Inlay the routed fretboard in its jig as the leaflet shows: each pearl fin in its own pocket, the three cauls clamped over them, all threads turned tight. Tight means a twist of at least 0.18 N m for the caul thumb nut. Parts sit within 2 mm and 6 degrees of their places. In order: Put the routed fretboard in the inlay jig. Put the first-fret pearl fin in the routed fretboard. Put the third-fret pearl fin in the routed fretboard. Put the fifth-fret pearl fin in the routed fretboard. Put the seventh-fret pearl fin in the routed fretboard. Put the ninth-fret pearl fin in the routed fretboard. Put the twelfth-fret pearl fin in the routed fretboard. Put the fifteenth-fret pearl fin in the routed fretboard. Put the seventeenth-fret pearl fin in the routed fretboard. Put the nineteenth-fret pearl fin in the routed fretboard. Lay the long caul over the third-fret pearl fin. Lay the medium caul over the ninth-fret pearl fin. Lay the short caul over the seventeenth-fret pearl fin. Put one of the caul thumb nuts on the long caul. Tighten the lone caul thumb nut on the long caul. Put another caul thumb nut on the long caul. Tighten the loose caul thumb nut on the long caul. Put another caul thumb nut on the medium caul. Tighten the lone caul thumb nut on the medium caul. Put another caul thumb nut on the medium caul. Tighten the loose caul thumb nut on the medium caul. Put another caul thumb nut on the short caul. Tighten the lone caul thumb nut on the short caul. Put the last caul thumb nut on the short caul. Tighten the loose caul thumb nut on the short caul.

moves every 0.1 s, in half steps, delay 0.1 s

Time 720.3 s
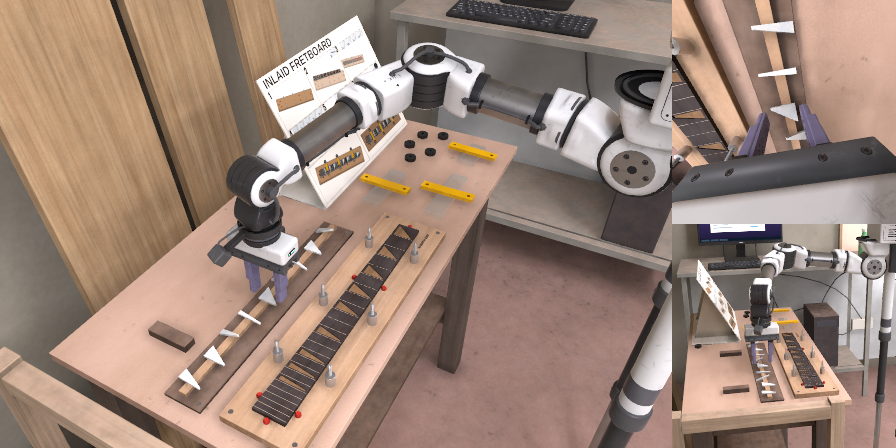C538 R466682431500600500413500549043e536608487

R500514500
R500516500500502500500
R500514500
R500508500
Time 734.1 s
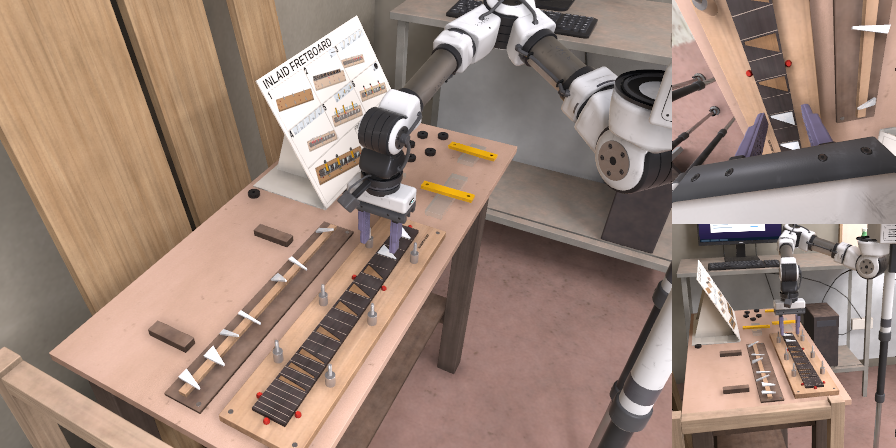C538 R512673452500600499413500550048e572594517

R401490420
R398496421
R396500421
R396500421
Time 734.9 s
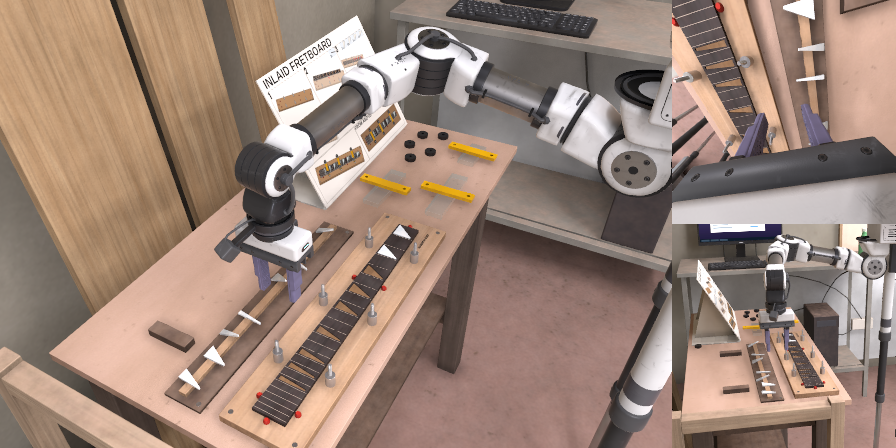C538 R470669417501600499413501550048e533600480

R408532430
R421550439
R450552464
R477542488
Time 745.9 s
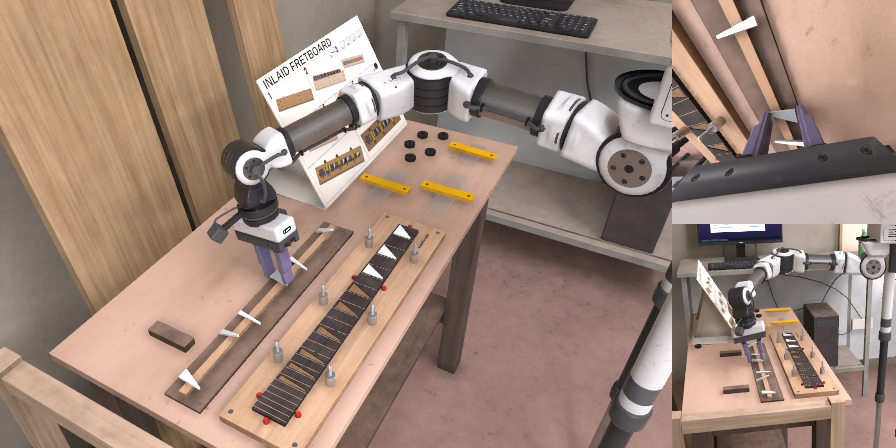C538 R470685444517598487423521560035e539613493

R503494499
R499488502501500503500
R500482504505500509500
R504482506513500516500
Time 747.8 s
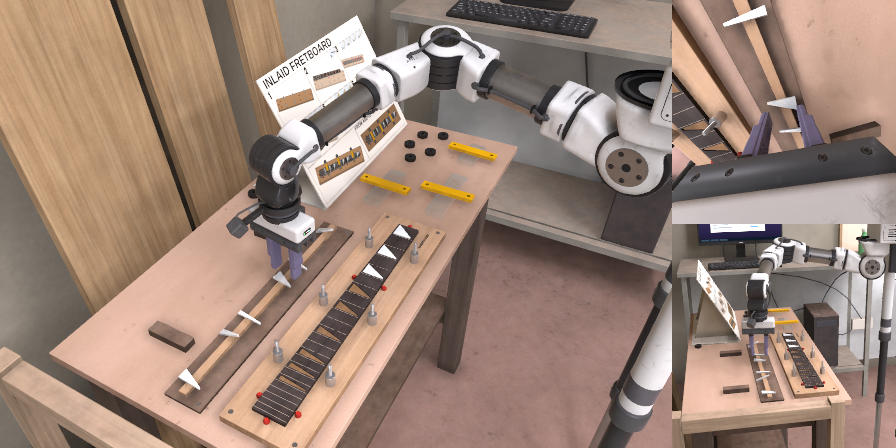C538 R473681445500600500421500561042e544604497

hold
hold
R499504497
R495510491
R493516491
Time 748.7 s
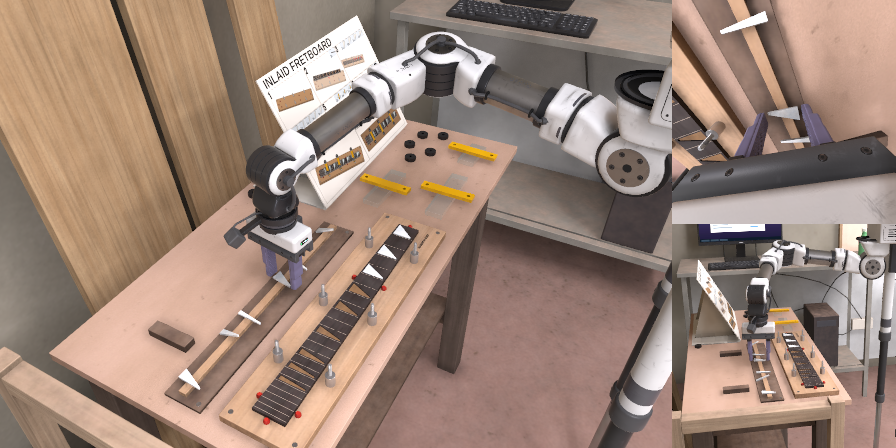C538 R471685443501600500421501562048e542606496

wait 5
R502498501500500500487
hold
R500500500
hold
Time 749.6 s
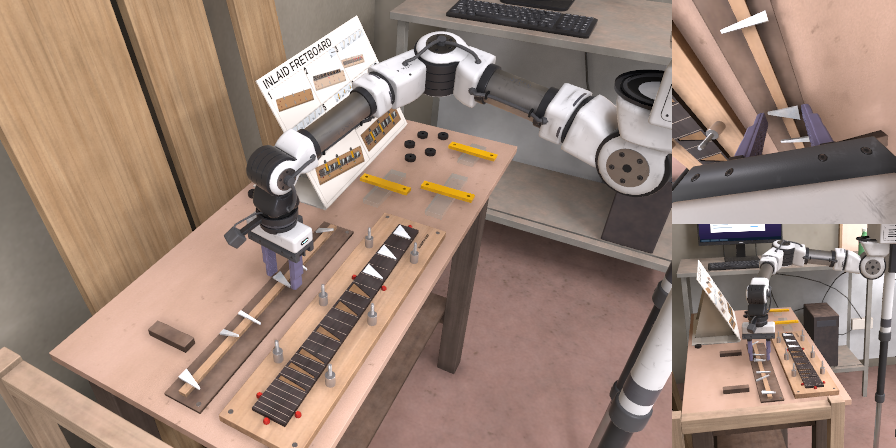C538 R471685443500600500421500561048e542606496

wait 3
R500500500500500500494
hold
hold
R512486496500498500500
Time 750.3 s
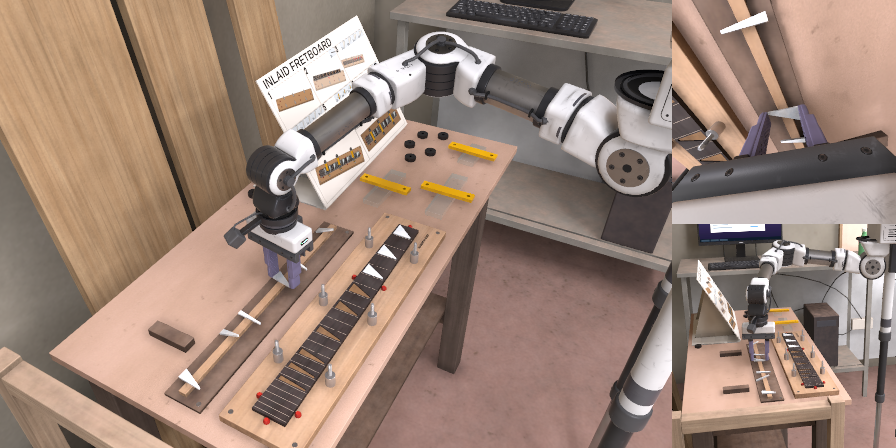C538 R471685443500600500421500561040e542606496

R530472491500496500500
R567474480500492500500
R603486471500488500500
R622494466498488499500
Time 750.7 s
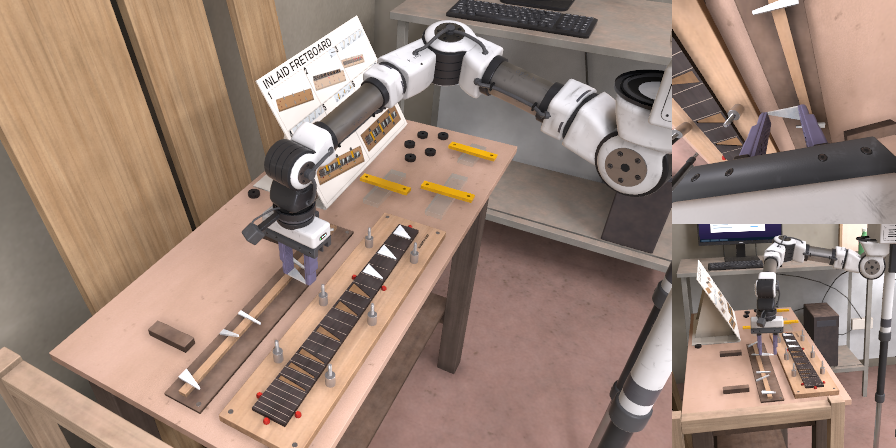C538 R482681440500600500418500558040e546603499

R620498465499488497500
R589506474501490498500
R553510483501492498500
R525508491
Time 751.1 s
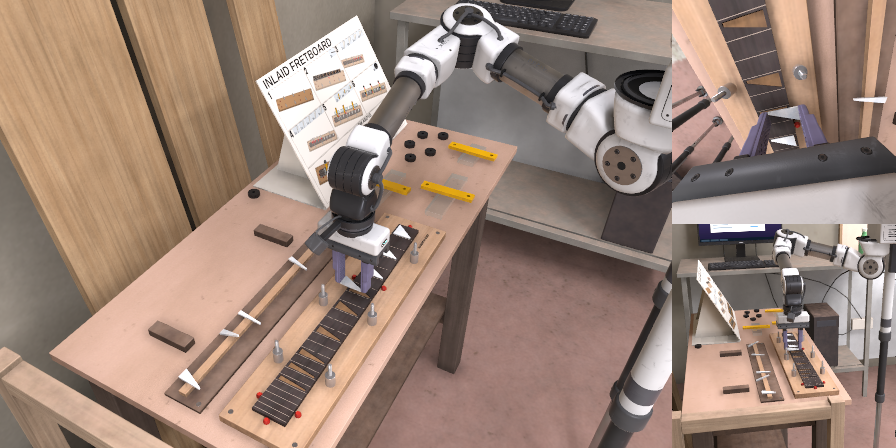C538 R503681434500600500414500551040e554598505

R512504498
R504502500
hold
hold
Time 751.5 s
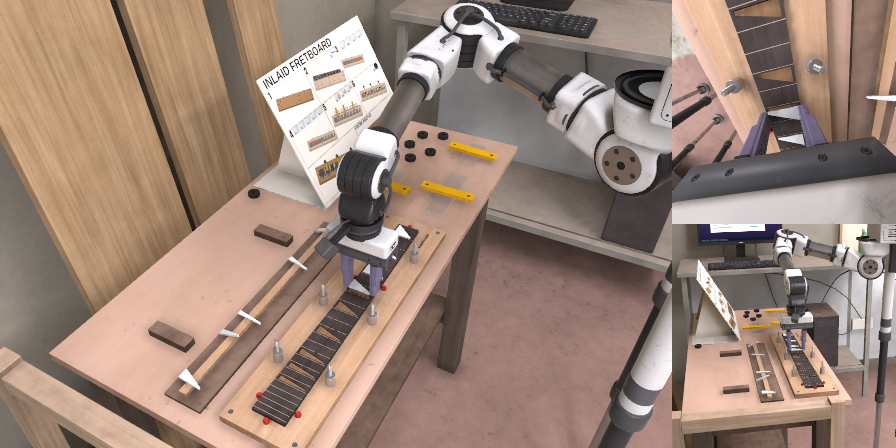C538 R506681433500600500413500550040e554598506

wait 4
R500502500
R500506500500498500500
R500506500
R500504500
R500504500
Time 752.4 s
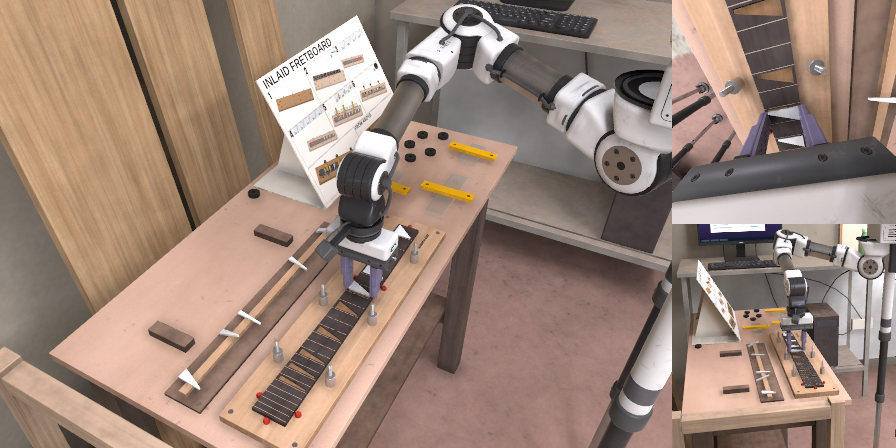C538 R506682433500600500413500549040e554598506

R500504500
R500504500
hold
hold
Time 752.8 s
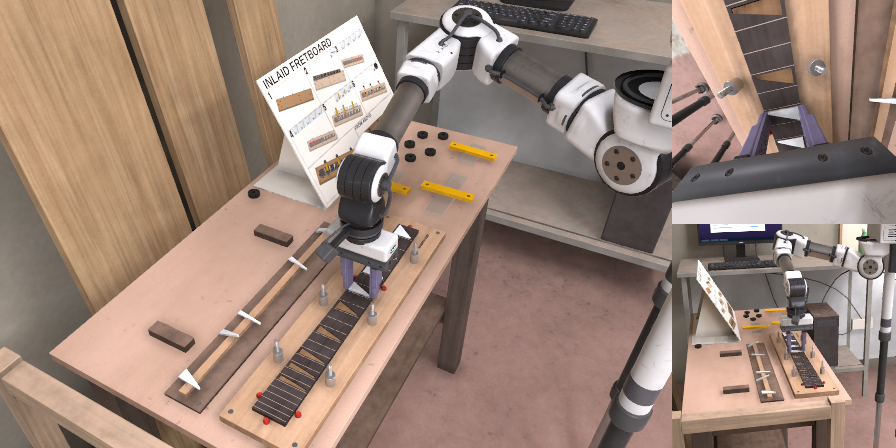C538 R506683433500600500413500549040e554599506

hold
hold
R500500500500500500510
hold
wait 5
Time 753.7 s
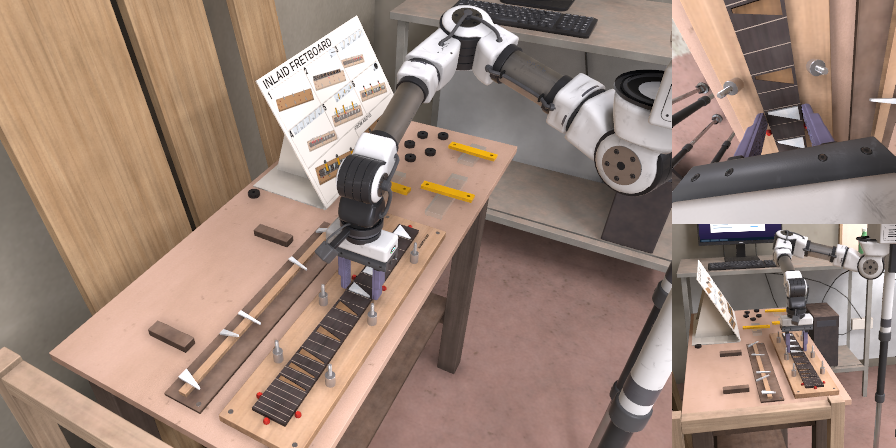C538 R506683433500600500413500549050e554599506

hold
R499480497
R492458494500502500500
R465440479
R435432458500502500500
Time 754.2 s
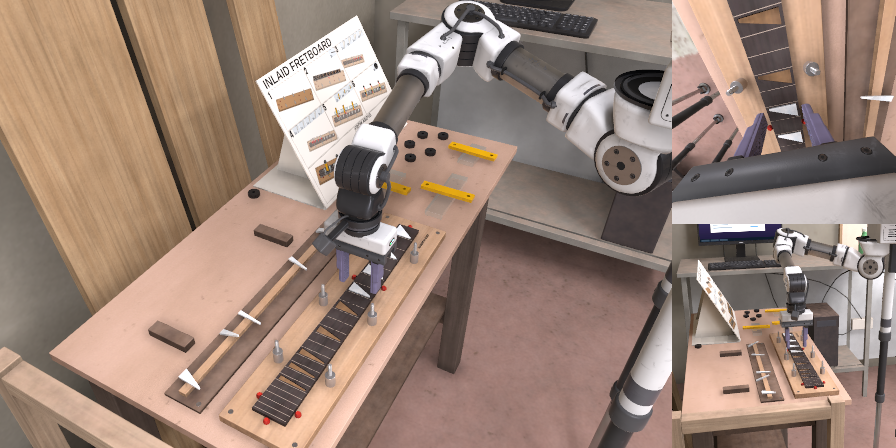C538 R504677433500600500413500550050e554596505

R410446441500502500500
R396466433500504500500
R389482428
R385492427
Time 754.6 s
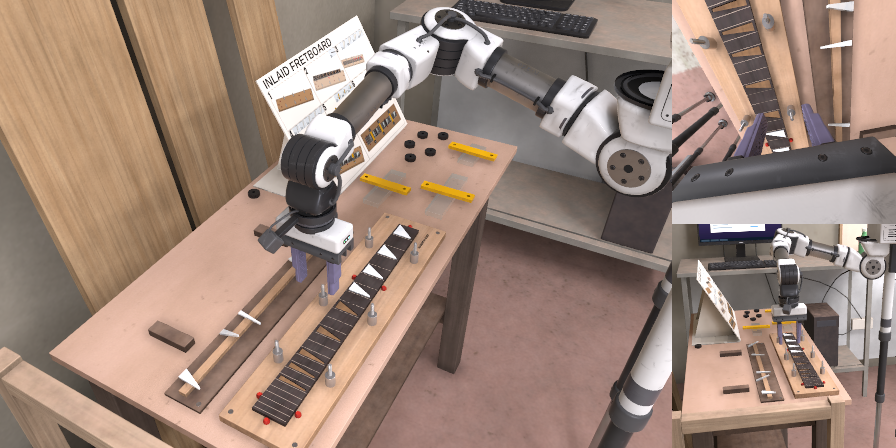C538 R484667419501600500414501552050e542595492

R386500425499502502500
R387504428499504502500
R394510432
R398516437501502503500
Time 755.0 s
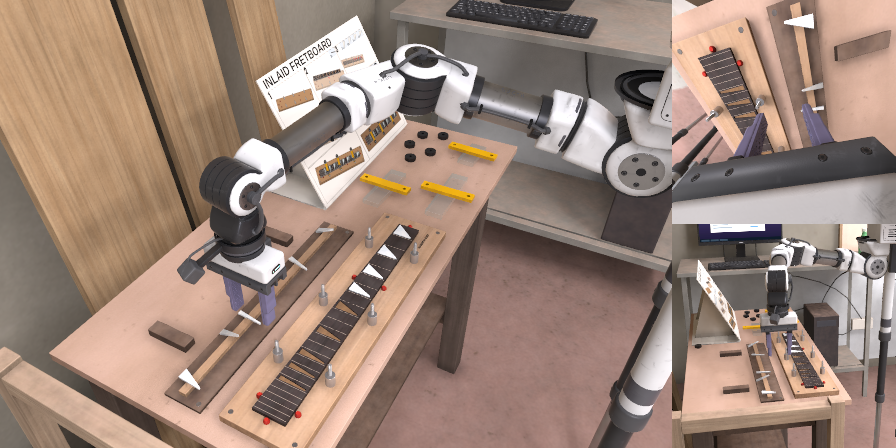C538 R461667403502600499415502553050e528601468

R416526446501502503500
R436538461501502503500
R446544469
R456544475
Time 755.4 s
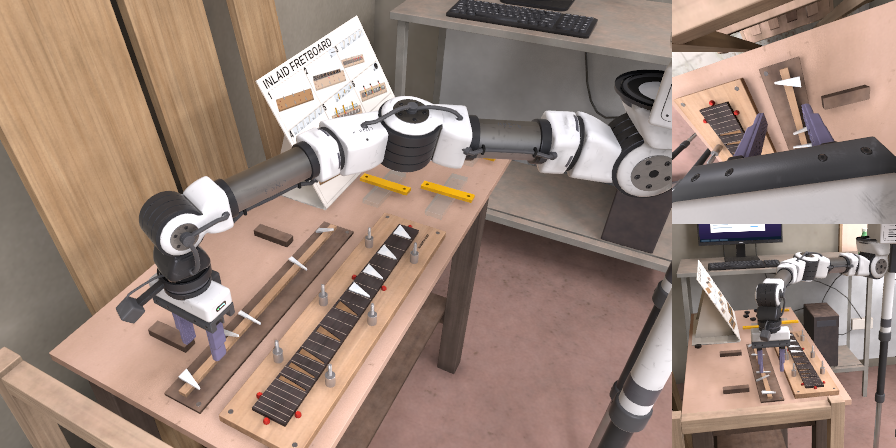C538 R445673392501600499416502555050e522610441

R476544486501502503500
R489538495
R495524502
R497510501
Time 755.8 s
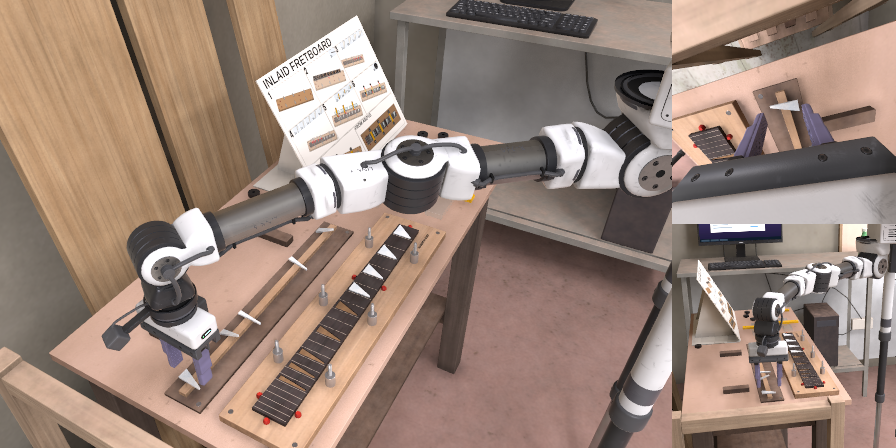C538 R440681389501600499417501555050e523618426

hold
hold
hold
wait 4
R500508500
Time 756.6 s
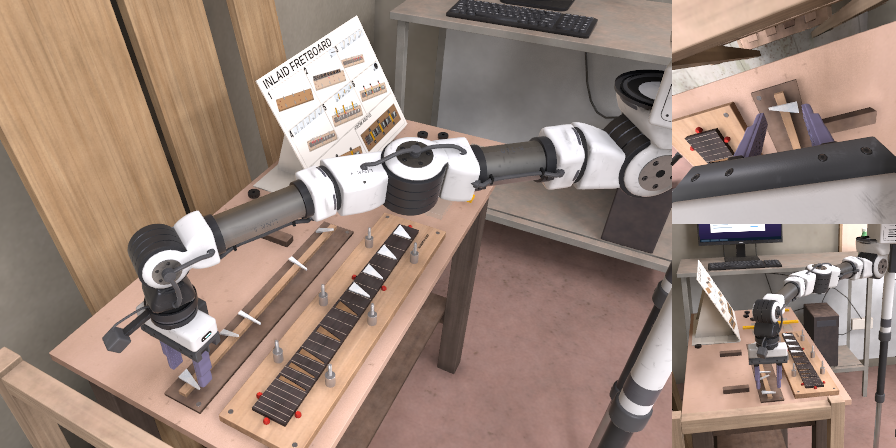C538 R440682389500600500417500555050e523618426

R500516500
R500518500
R500516500
R500510500
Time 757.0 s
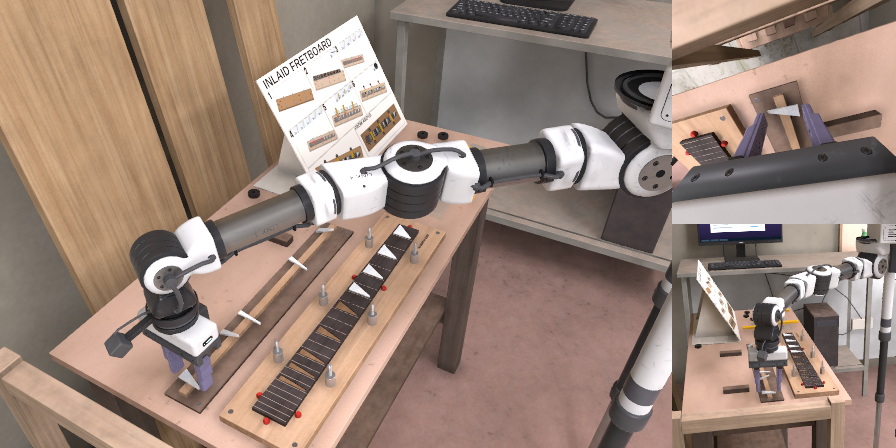C538 R440685389500600500417501555050e523620425

hold
hold
R500500500500500500487
hold
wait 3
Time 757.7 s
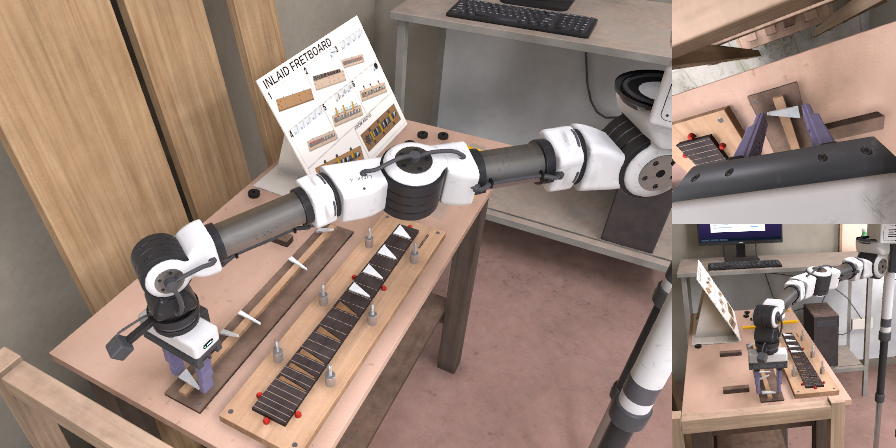C538 R440686389500600500417500555046e523620425

hold
hold
R500500500500500500494
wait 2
R502482501
R506464502
R519452512
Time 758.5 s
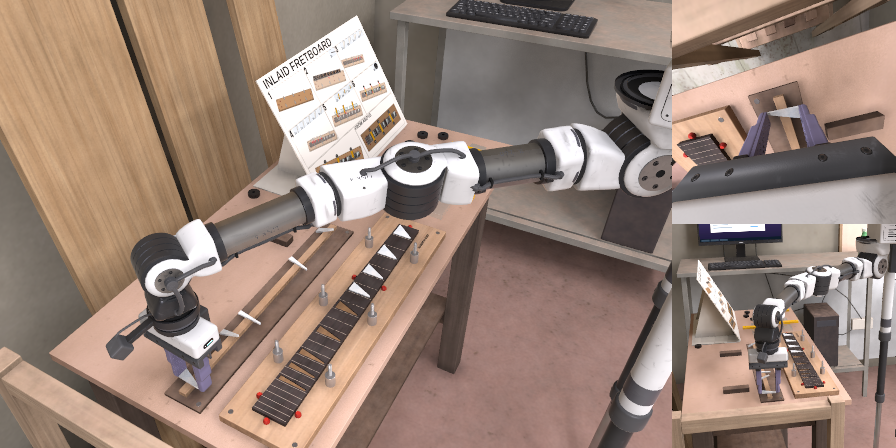C538 R440684389500600500417500555041e523619426

R535452521499498497500
R547452528
R565462536500498500500
R583472545500498500500
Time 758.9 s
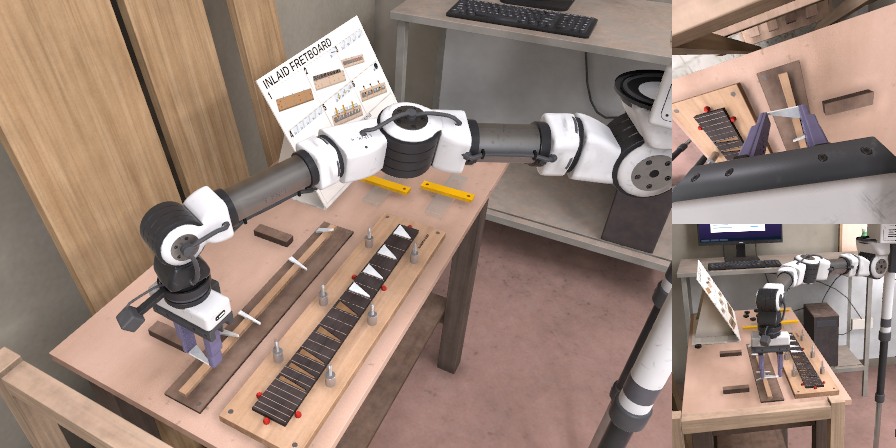C538 R447674393501600499416501555041e522610443

R599482554
R607490559499498497500
R611498561
R611500561501498498500
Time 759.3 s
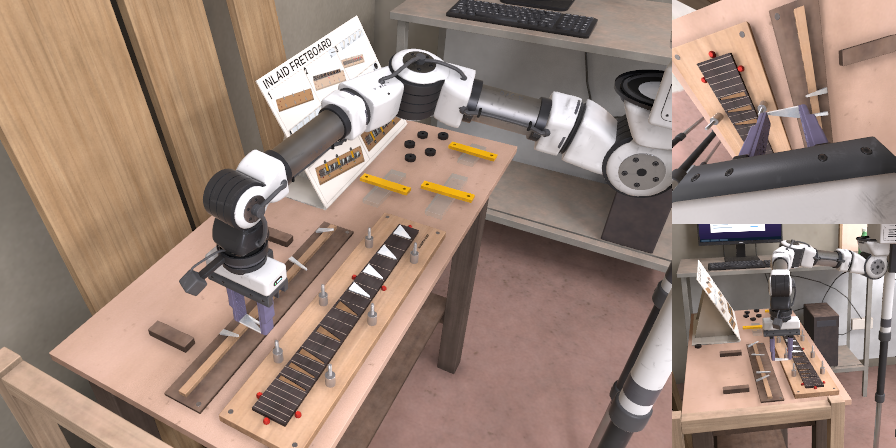C538 R466669404500600499415500553041e529601470

R612500559501496498500
R612502559
R595520552499498497500
R570550540501498498500
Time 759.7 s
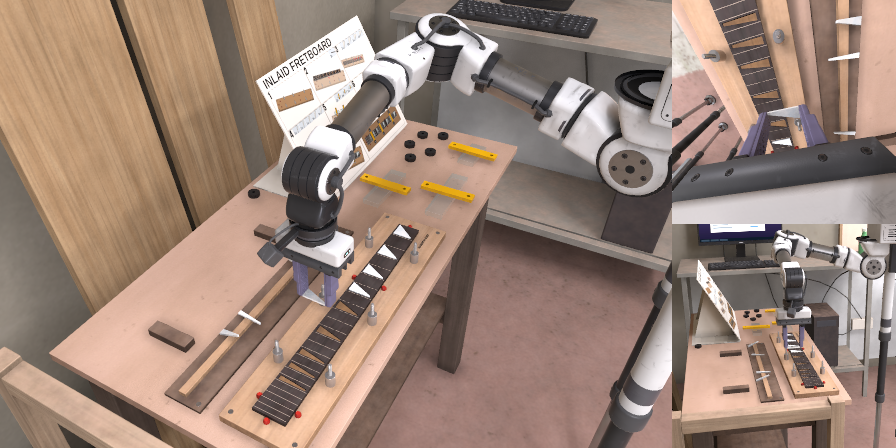C538 R490669417499600499414500552041e542595491

R539560520501498498500
R515550506
R504530502
R500516500
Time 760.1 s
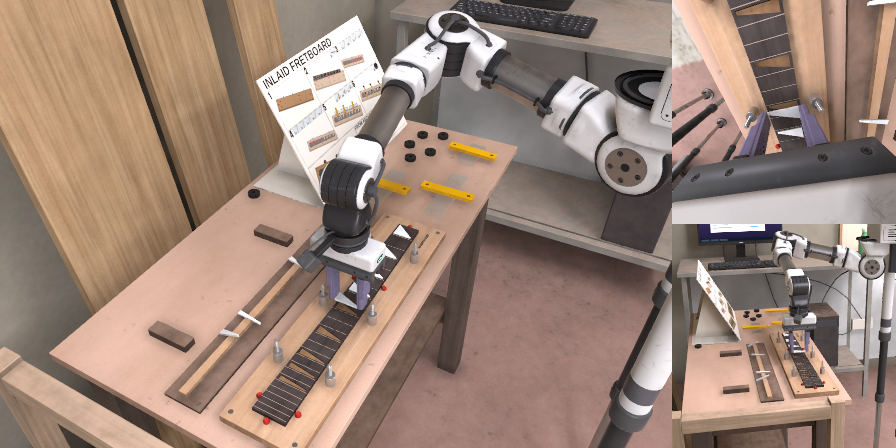C538 R500680423500600500414501551041e546599498

hold
hold
hold
hold
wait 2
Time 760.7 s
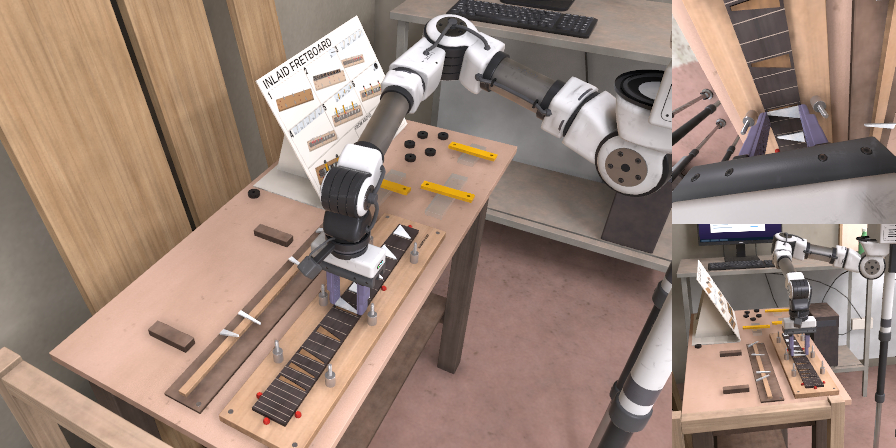C538 R500682423500600500414500551041e546600498

hold
R500502500500498500500
R500504500
R500506500
R500504500
R500504500
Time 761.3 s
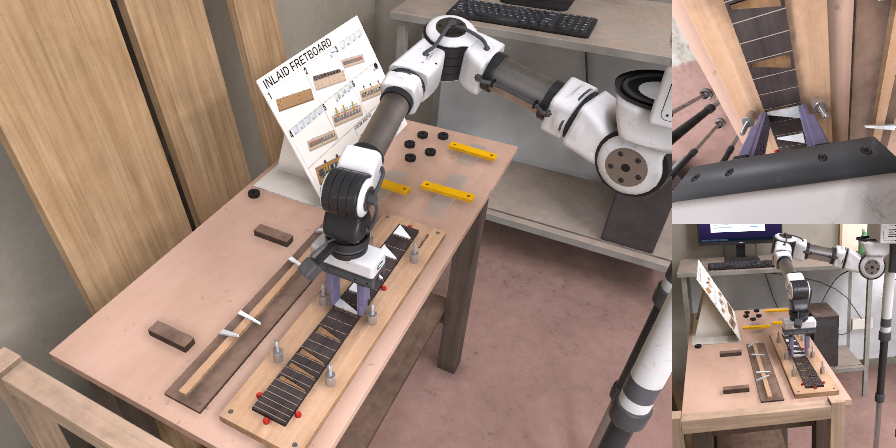C538 R500682423500600500413501550041e545600498

R500504500
hold
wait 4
R500500500500500500511
hold
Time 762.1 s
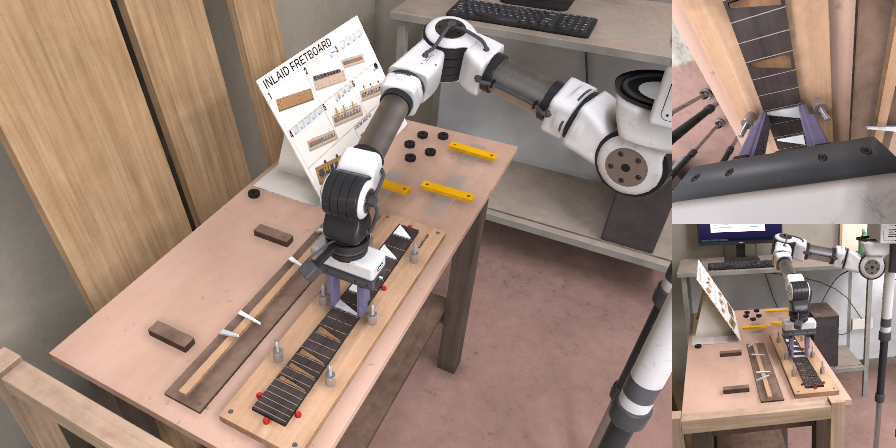C538 R500683423500600500413500550041e545600498

hold
hold
hold
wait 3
R500480500499500497500
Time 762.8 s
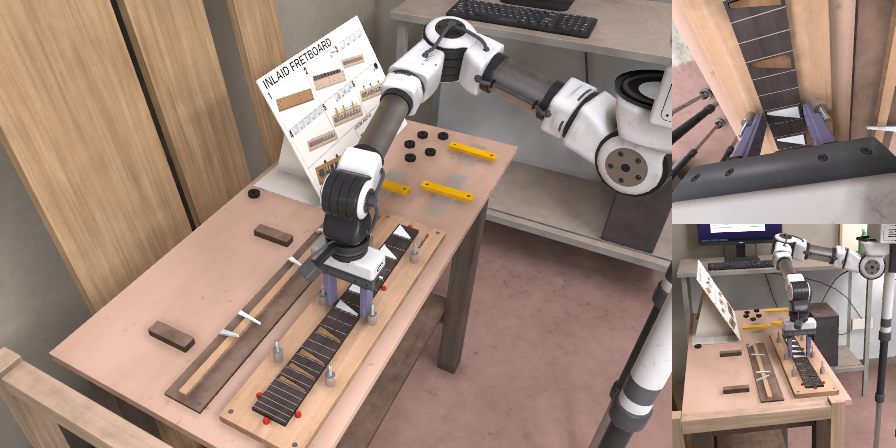C538 R500683423500600500413500550052e545600498

R499462508497500497500
R489468552496498494500
R481484598495498491500
R476494622496498490500
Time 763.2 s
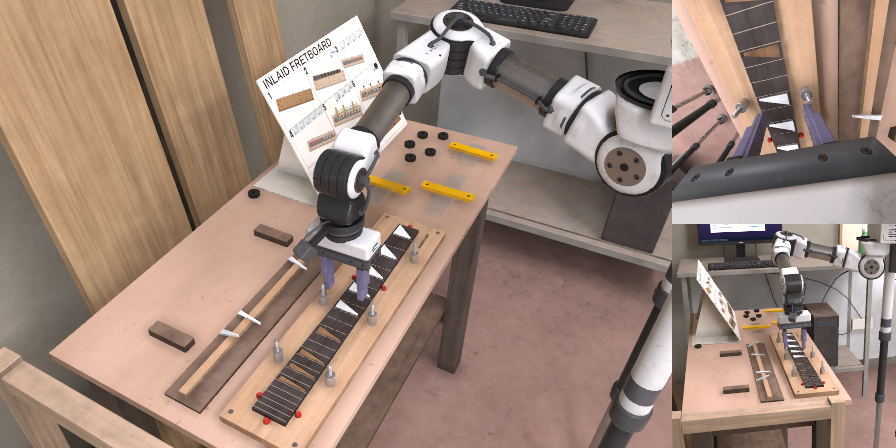C538 R498677431504600498413504549052e548599501

R473498629496498490500
R473500629494498489500
R473502629493498491500
R474506626495498491500
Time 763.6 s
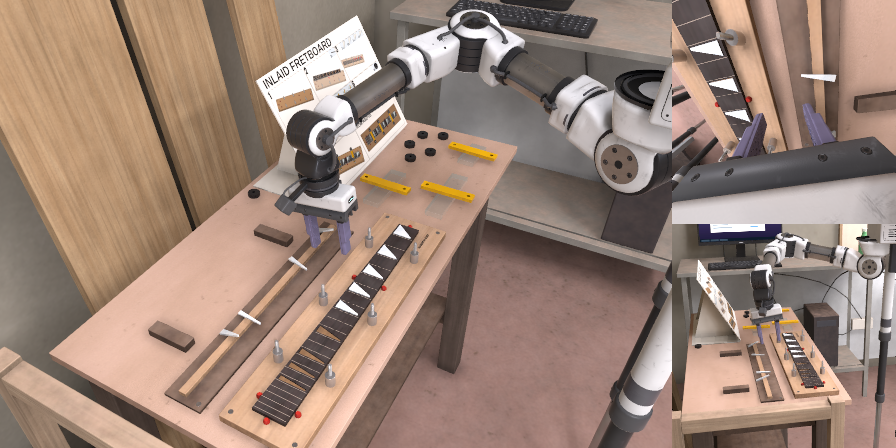C538 R492677458512599493413514547052e559602511

R476512616497498492500
R485520578497498492500
R492526540498498495500
R497520514
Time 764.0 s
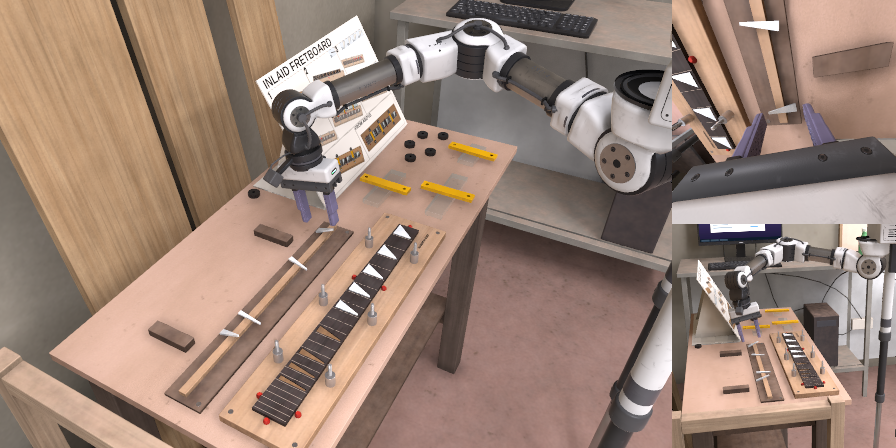C538 R487680479518598489413521545052e562607514

R498510506
R499502502500500500500
hold
hold
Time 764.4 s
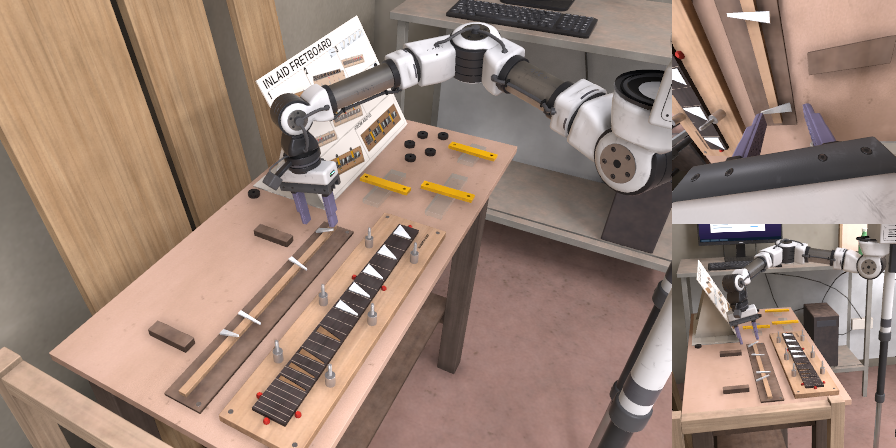C538 R487682480519598489413521545052e561609514

hold
hold
hold
hold
R500500500500500500484
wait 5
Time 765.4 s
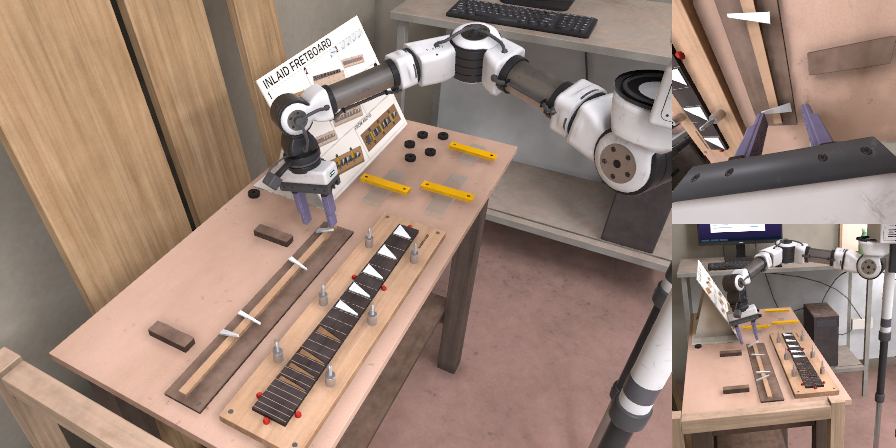C538 R487682480518598489413521545041e561609514

R501504498
R503512497
R503516497
R503514499
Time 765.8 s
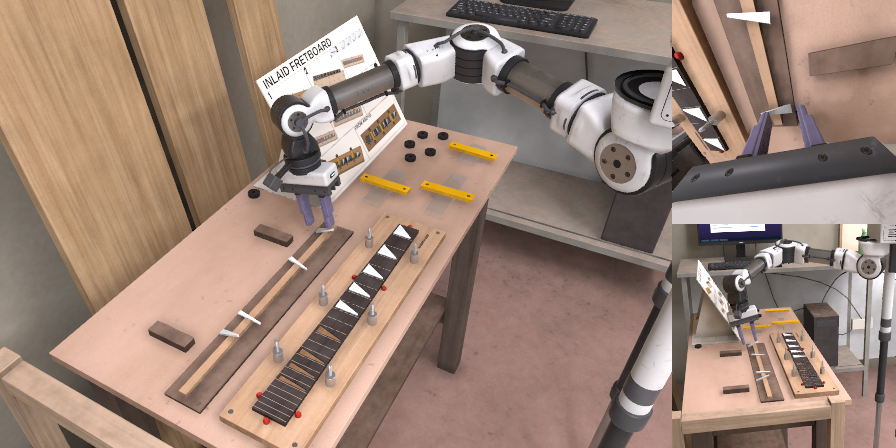C538 R487683480518598489413521545036e561609514

R505510498
R511506494
R514502493
R514500493
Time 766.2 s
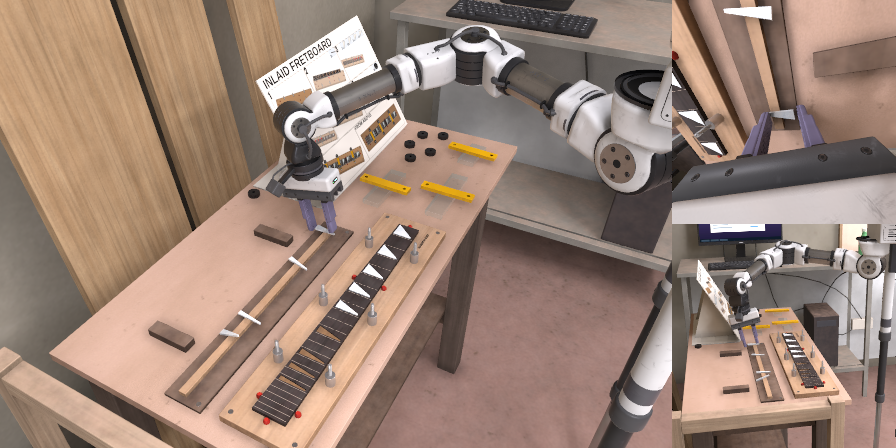C538 R489686479519598489413521545036e562610515

R510496496
R503492499
R499488502503500503500
R500484504505500509500
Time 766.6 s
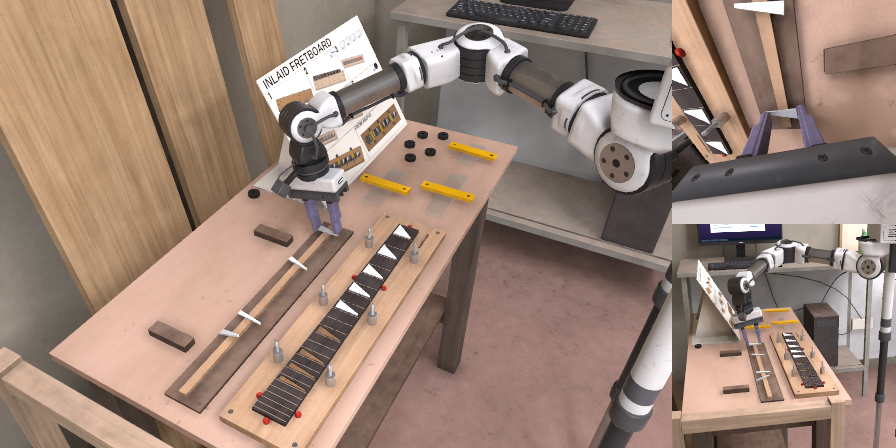C538 R491685478518598489413521545036e563609516

R504482506508500516500
R510488506514500523500
R511494505512500522500
R507498503507500514500
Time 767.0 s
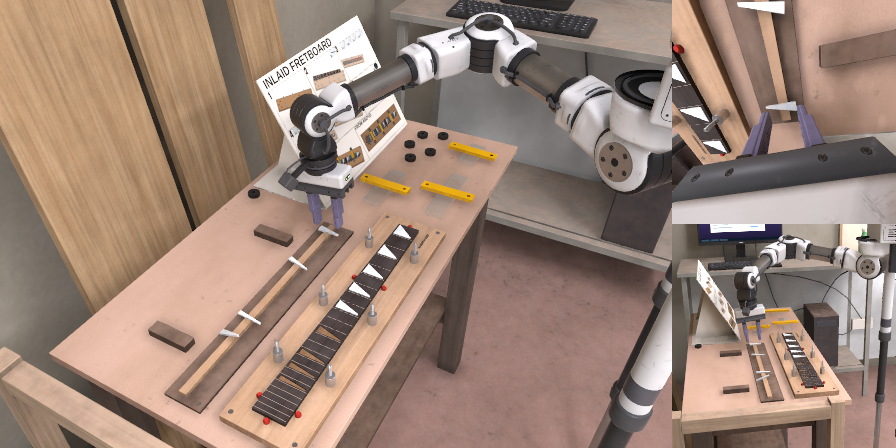C538 R492682480507600496412508546036e569605518

hold
hold
hold
hold
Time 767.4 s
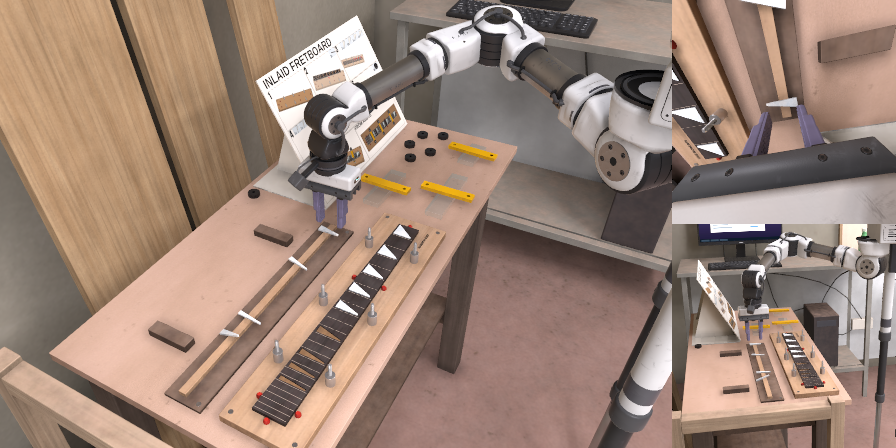C538 R492681480501600499411501546036e572603519

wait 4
R500498500500500500516
hold
R500500500
hold
hold
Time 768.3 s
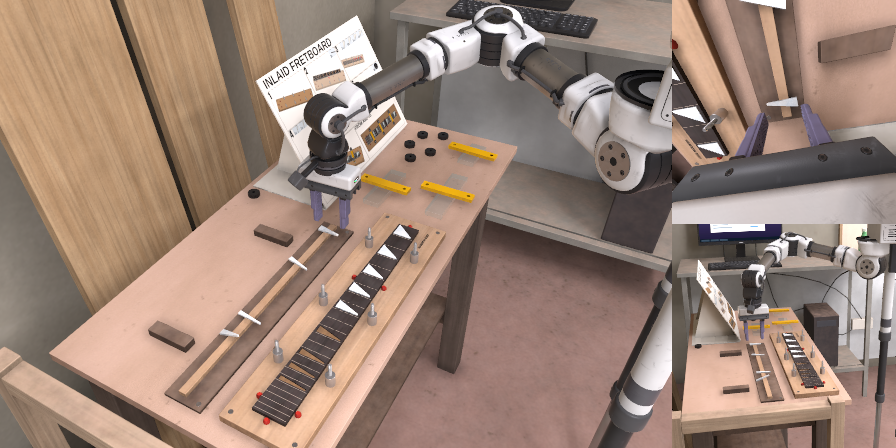C538 R492681480501600499411501546052e572603519

hold
R499504497
R497510492
R495516491
R495518491
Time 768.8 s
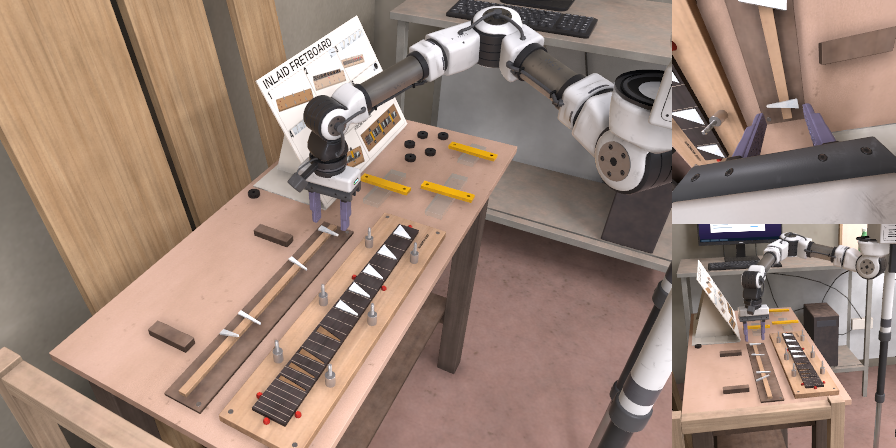C538 R492682479501600499411501546052e571604519

R496514494
hold
R500502500
hold
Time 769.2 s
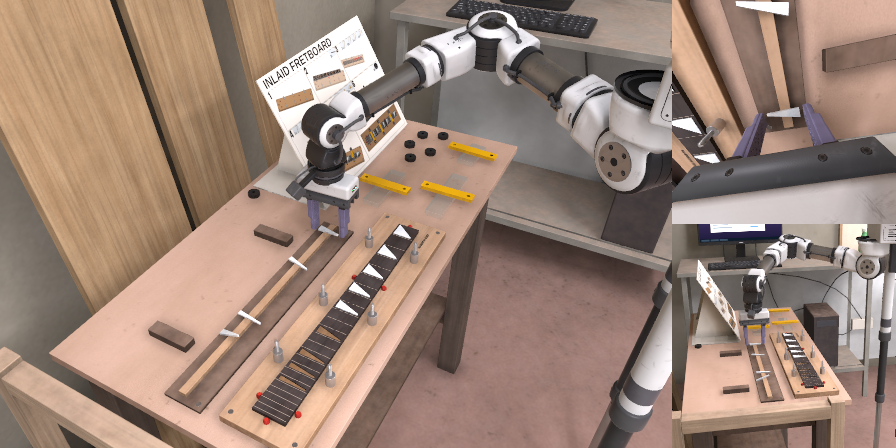C538 R492685478501600499411501546052e570605518

hold
R499500502500500500487
hold
R500500500
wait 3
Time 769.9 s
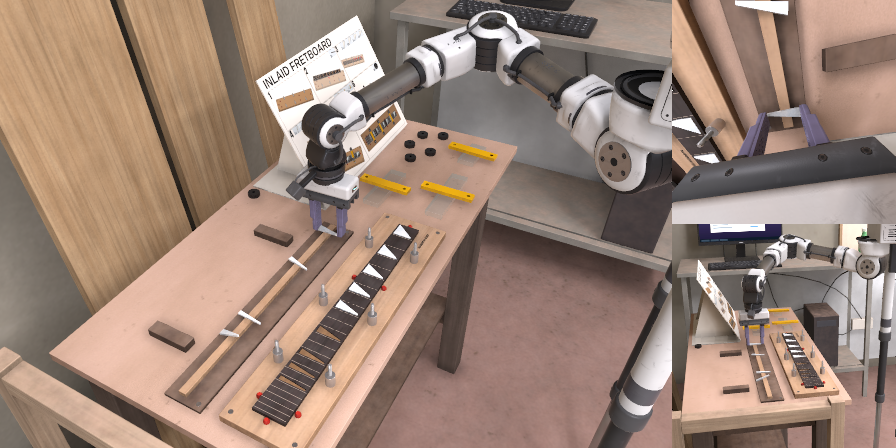C538 R491685478501600499411501546043e570605519

hold
R500500500500500500494
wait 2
R500484500
R500466494
R500446468
R499436439500502500500
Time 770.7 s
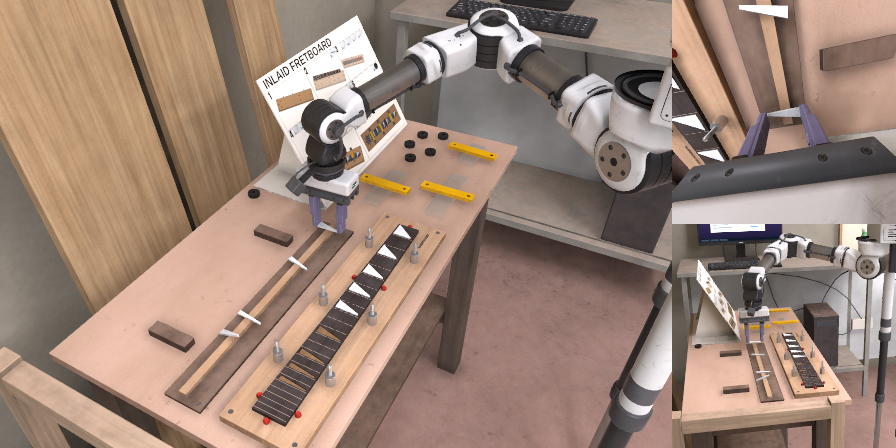C538 R491682478500600499411501546043e570603518

R499446413
R498464393
R499480383500502500500
R499490381
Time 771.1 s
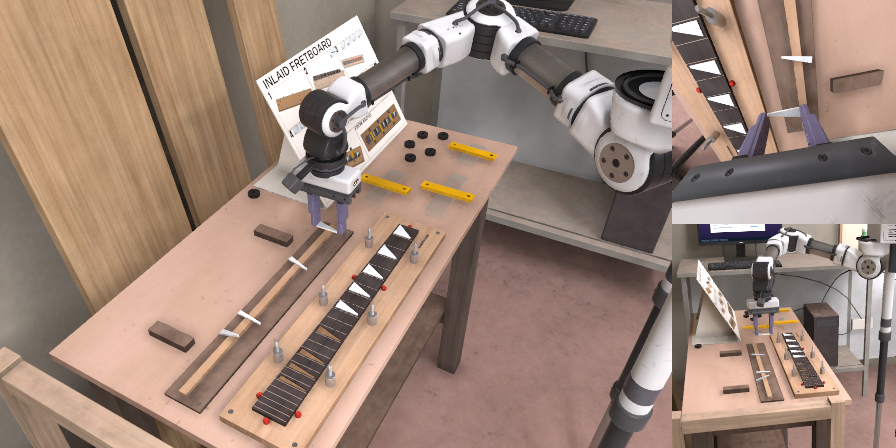C538 R492670460500600499412501547043e564597513

R499498381
R499502383500502500500
R499508383
R498516384
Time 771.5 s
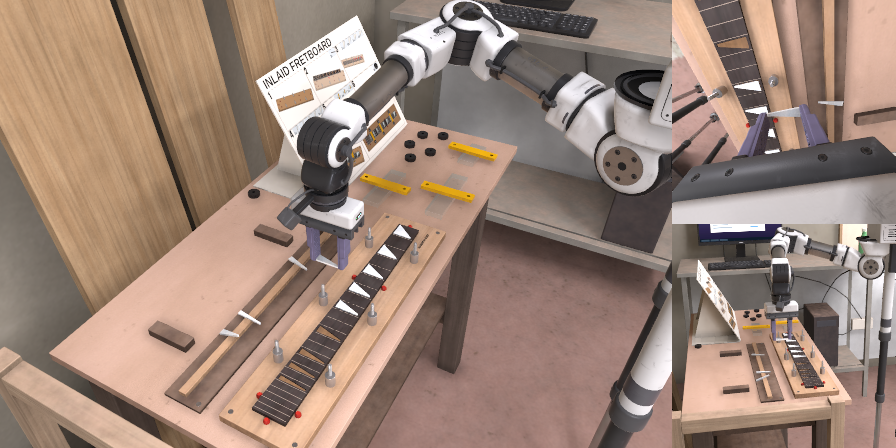C538 R492669434501600500412500548043e550595501

R499534398497502501500
R499550418
R498548452
R499536482
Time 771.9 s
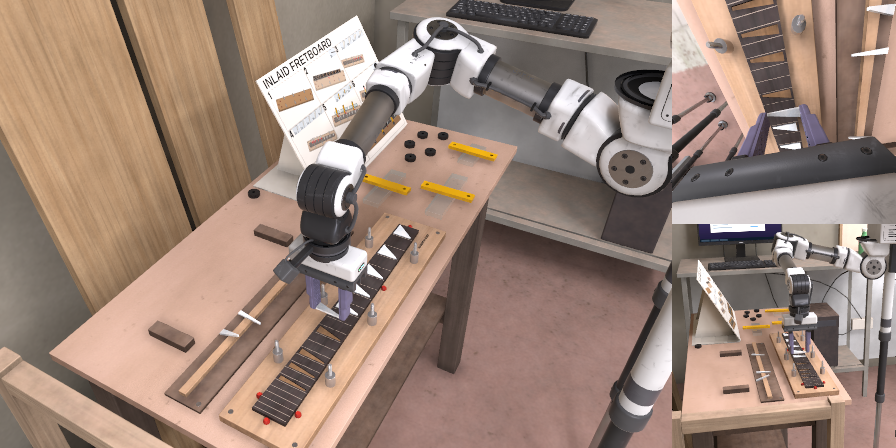C538 R492676412501600499413501549043e538599488

R500520496
R500510500
hold
hold
